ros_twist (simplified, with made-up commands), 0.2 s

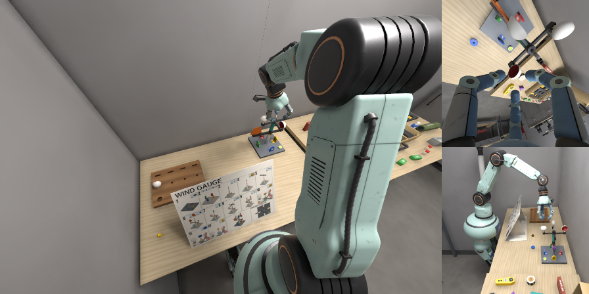R 508 -233 309, 6 -43 -90, 29 -86 43, 41, tips 0 -28 147, 24 14 146, -25 14 147. Base. Camera 43 189 771, 60 -17 -78, -27 -96 0

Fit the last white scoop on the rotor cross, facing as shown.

twist: {linear: {x: 0.020, y: 0.264, z: -0.013}, angular: {x: 0.07, y: 0.55, z: 1.41}}
gripper: {position: 0.041}
thumb: {thumb_x: 0.000, thumb_y: 0.000, thumb_z: 0.000}
index: {index_x: 0.000, index_y: 0.000, index_z: 0.000}
middle: {middle_x: 0.000, middle_y: 0.000, middle_z: 0.000}
cmd_vel: {linear: {x: 0.000, y: 0.000}, angular: {z: 0.00}}
